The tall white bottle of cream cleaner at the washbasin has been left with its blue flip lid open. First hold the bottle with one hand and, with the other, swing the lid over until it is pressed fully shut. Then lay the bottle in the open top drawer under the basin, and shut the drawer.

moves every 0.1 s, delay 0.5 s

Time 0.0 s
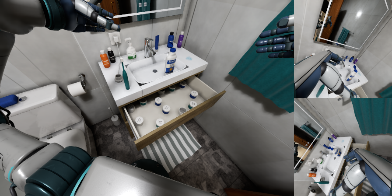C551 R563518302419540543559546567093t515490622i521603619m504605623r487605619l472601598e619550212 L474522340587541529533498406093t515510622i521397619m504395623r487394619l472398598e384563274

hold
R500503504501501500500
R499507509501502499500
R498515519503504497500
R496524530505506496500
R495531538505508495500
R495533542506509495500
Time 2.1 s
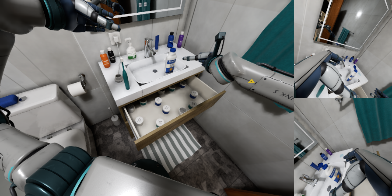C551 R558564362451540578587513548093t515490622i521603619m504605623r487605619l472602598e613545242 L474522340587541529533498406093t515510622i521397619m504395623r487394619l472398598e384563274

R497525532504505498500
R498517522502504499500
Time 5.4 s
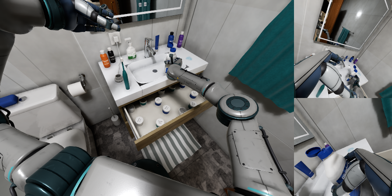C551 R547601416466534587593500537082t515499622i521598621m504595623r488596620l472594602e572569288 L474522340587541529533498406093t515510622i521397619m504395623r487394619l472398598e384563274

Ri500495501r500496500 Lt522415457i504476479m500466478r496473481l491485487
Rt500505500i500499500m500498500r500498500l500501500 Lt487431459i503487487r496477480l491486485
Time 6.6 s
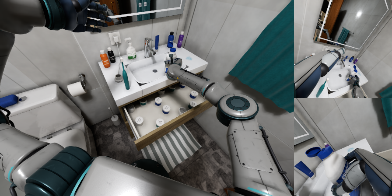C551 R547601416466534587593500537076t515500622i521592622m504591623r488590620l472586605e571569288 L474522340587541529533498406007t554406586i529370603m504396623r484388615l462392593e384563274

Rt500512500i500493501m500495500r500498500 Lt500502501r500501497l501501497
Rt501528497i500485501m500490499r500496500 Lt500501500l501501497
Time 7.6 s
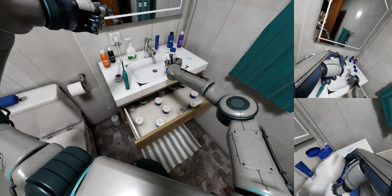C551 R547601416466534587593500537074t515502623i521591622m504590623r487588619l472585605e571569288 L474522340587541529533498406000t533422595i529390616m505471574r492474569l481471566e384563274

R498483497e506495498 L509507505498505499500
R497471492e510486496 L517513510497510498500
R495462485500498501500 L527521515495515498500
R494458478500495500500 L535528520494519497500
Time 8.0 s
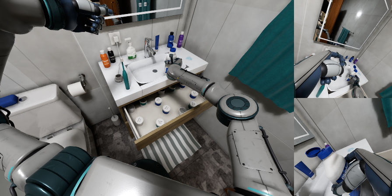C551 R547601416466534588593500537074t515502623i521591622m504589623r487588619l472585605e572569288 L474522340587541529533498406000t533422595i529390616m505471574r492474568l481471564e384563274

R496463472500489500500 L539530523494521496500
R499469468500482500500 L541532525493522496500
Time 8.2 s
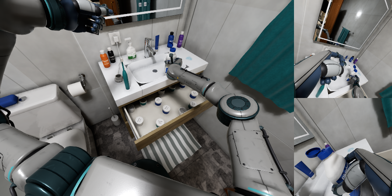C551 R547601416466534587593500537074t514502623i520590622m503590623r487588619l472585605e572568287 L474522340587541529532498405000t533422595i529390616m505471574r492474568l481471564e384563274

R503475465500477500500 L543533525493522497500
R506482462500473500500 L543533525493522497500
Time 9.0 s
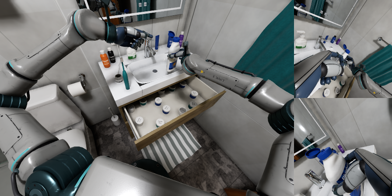C551 R545577395438535570575500566074t513502623i520590623m503589623r487588619l472585605e597554270 L504545356590534472478480405000t533422595i529390616m505471574r492474568l481472564e395556290

R507497480500489500500 L502502501
R505500487499492500500 L502500500500500500500
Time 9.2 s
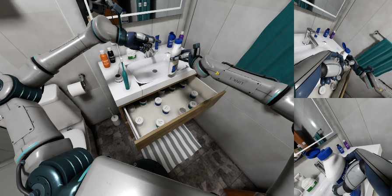C551 R545576385425535556560501580074t513502623i520590623m503589623r487588619l472585605e604552261 L512551360585530457463476410000t533422595i529390616m505471574r492474568l481472564e402555298

hold
R500499499
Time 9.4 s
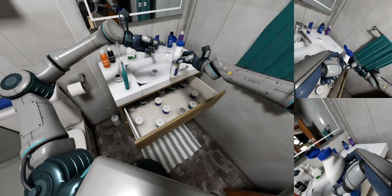C551 R545575378417534544547501588074t513502623i520590623m503589623r487588619l472585605e605545256 L516554362582528450456475414000t533422595i529390616m505471574r492474568l481472564e406556303

hold
hold
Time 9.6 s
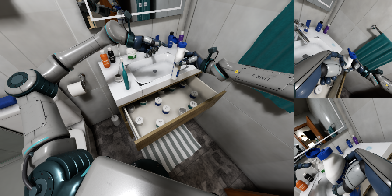C551 R547574373413534535537499593073t514502623i520590623m504589623r487588619l472585605e602535253 L518555362581527448454474415000t533422595i529390616m505471574r492474568l481472564e409556304

hold
hold
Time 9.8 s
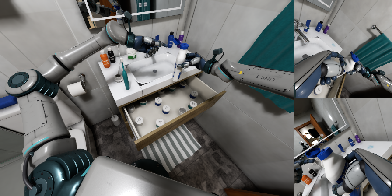C551 R548574369411534530532500595073t514502623i520590623m504589623r487588619l472585605e600533252 L518555363581527448454474415000t533422595i529390616m505471574r492474568l481472564e409557305

L499499499
hold
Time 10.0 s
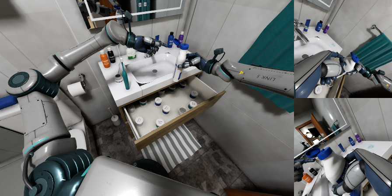C551 R548574369411534529531500595073t514502623i520590623m504589623r487588619l472585605e600532252 L518555363581527448454474415000t533422595i529390616m505471574r492474568l481472564e409557304

hold
hold
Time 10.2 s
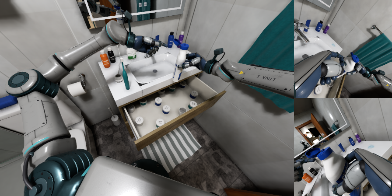C551 R548574369411534529531500595073t514502623i520590623m504589623r487588619l472585605e600532252 L518555363581527448454474415000t533422595i529390616m505471574r492474568l481472564e409557304

L507499495
L514497492501499500500
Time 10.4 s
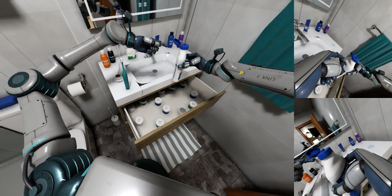C551 R548574369411534529531500595073t514502623i520590623m504589623r487588619l472585605e600532252 L518555363581527448454474415000t533422595i529390616m505471574r492474568l481472564e409557304

R500498499 L518492490501498500500
L518487491500498501500
L514482494501499504500
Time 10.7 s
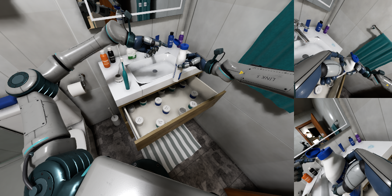C551 R548574369411534529531500595073t514502623i520590623m504589623r487588619l472585605e600532252 L518555362581527448454474415000t533422595i529390616m505471574r492474568l481472564e409556304

L511478496502500507500
L513479496502500508500
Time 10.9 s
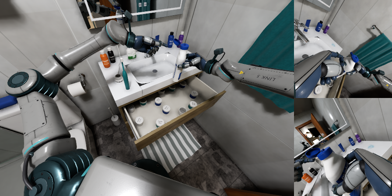C551 R548574369411534529531500595073t514502623i520590623m504589623r487588619l472585605e600532252 L519555362581527448454474415000t533422595i529390616m505471574r492474568l481472564e409556304

L517483495502500509500
L520490494502500510500
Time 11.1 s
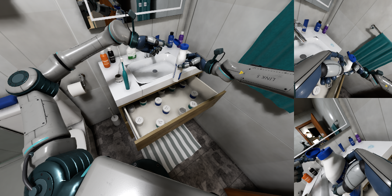C551 R548574369411534529531500595073t514502623i520590623m504589623r487588619l472585605e600532252 L523553360582527449455475414000t533422595i529390616m505471574r492474568l481472564e410555305

L521495493502500510500
L519501494502500508500
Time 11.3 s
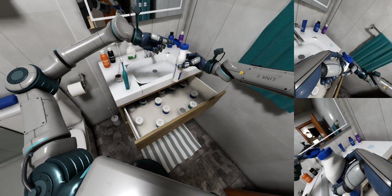C551 R548574369411534529531500595073t514502623i520590622m504589623r487588619l472585605e600532252 L526550359581530450457474414000t533422595i529390616m505471574r492474568l481472564e412552305

L515506495502500505500
L508508497501500503500
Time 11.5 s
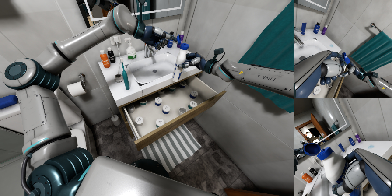C551 R548574369411534529531500595073t514502623i520590622m504589623r487588619l472585605e600532252 L529545358579535450458472413000t533422595i529390616m505471574r492474568l481472564e416547306

L503508498
L500506499
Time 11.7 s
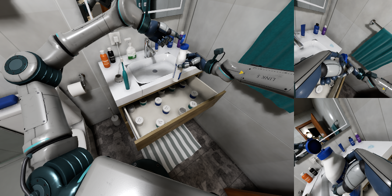C551 R548574369411534529531500595073t514502623i520590622m504589623r487588619l472585605e600532252 L533543357576542451460470413000t533422595i529390616m505471574r492474568l481472564e421543306

L499506499i499498499
Li498498499
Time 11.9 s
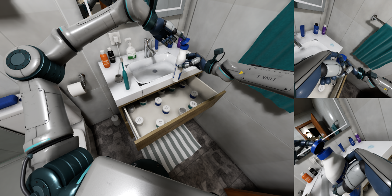C551 R548574369411534529531500595073t514502623i520590622m504589623r487588619l472585605e600532252 L537543355573547451462469413000t533422595i529390616m505471574r492474568l481472564e425540307

L500503500
Li496499499
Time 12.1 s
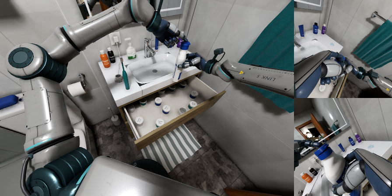C551 R548574369411534529531500595073t514502623i520590623m504589623r487588619l472585605e600532252 L539545355572550452463469412000t533422595i529390616m505471574r492474568l481472564e427539307

Rt506540492
L500501499i495499500
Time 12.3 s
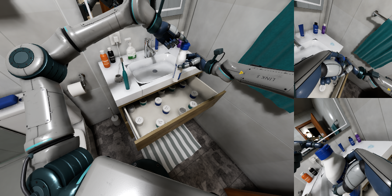C551 R548575369411534529531500595073t514502623i520590622m504590623r487588619l472585605e600533252 L539546355572550452463469412000t533422595i531390616m505471574r492474568l481472564e426540307

L498497499i495500500
L495492500i494500500
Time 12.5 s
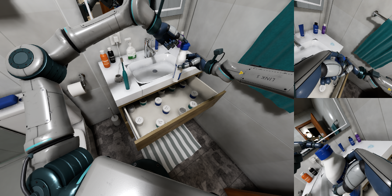C551 R548575369411534529531501595073t514502623i520590622m503590623r487588619l472585605e600533252 L539547354572550452463470412000t533422595i532390616m505471574r492474568l481472564e426540307

R502501499500499497500 L485487502i495500500
R504505500500498493500 L474485505
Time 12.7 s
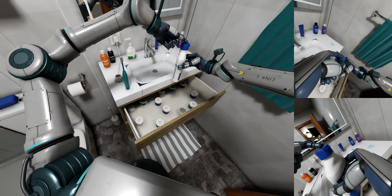C551 R548575369410534529531501595073t514502623i520590622m503590623r487588619l472585605e600533252 L539547355573550453463470412000t533422595i532390616m505471574r492474568l481472564e426540307

R507512500500496486500 L463486507i501500500
R510518500501494480500 L458490508i503500500
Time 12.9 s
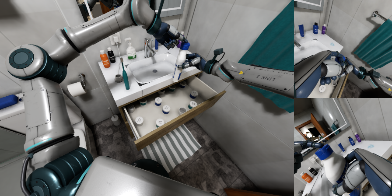C551 R548575369410534529531501595073t514502623i520590622m503589623r487588619l472585605e600533252 L539547355573550453463470412000t533422595i532390615m505471574r492474568l481472564e426540307

R513523501501493475500t502540492i501480501r500493500 L464493507
R515525501501492472500 L475496505500500500500
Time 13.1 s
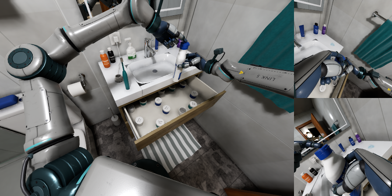C551 R548574369410534529531500595073t515502623i520590622m503589623r487588619l472585605e600532252 L538545355572550452463470412000t533422595i529390615m505471574r492474568l481472564e426539307

R515525501501492472500 L488498502
R514525501501492472500
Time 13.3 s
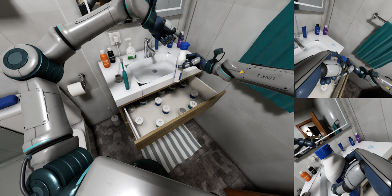C551 R549576369412538528529499596073t516502623i520590622m504589623r487587619l472585605e598531253 L533542356572550452463469412000t533422595i526389615m505471574r492474568l481472564e423539306

R513526500501492472500t501540492i500479501
R513526500501492472500
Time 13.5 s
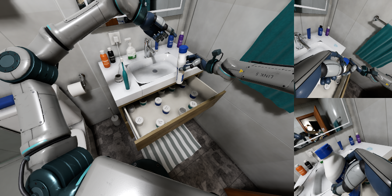C551 R551580369417550524525495597073t516502623i520590622m504589623r487587619l472585605e595529254 L524540358572550452463469412000t533422595i527390615m505471574r492474568l481472564e419540304

R512527500501492472500
R511527501501492472500
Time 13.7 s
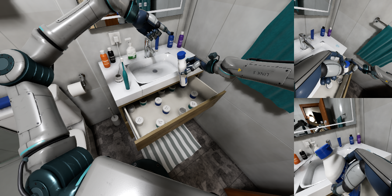C551 R555586369428567519517490598073t516502623i521591622m504589623r487587619l472585605e590526256 L518539359573550452463469412000t533422595i529389615m505471574r492474568l481472564e417541303

R511528500501492472500t500540492
R511528500501492472500
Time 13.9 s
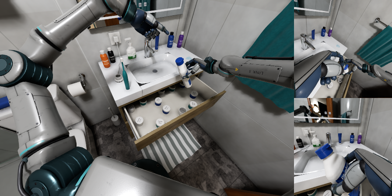C551 R558593369442580516508487599073t516502623i521591622m504589623r487587619l472585605e586525259 L517539359572550452463469412000t533422595i529389615m505471574r492474568l481472564e416541303

R511530500501492472500
R511532501501493474500
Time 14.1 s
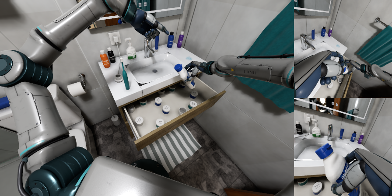C551 R562599369460591513499485599073t516502623i521591622m504589623r487587619l472585605e581524261 L517539359572550452463469412000t533422595i529389615m505471574r492474568l481472564e416541303

R512538501501494479500
R513544502501496484500t498540492
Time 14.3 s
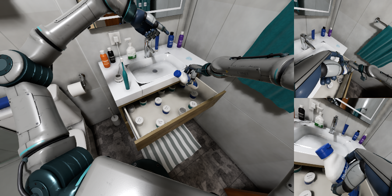C551 R565606370478597511490486599073t516502623i521591622m504589623r487587619l472585605e576524264 L517539359572550452463469412000t533422595i529389615m505471574r492474568l481472564e416541303

R513550505501498491500
R511553508
